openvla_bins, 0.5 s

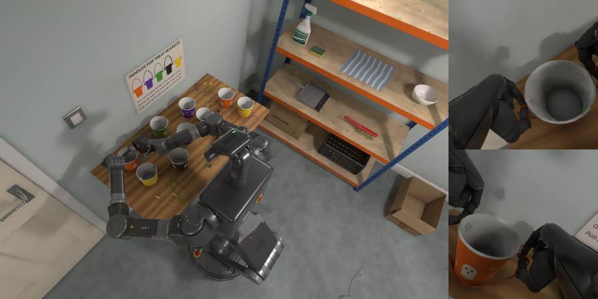R -495 -2 1452, -47 39 79, -71 -70 -7, 0, tips 18 36 107, 19 54 108, 6 45 63, -10 43 56, -22 42 51. L -580 89 1388, -2 47 88, 80 54 -27, 0, tips 18 -36 106, 19 -54 108, 6 -45 63, -10 -43 56, -22 -42 51. Base. Camera 2143, 7 -52 -85

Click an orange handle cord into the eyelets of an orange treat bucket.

128 127 128 128 128 128 0 128 128 128 128 128 128 128 128 128 128 128 128 128 128 128 127 130 129 128 128 128 0 128 128 128 128 128 128 128 128 128 128 128 128 128 128 128 128 128 128
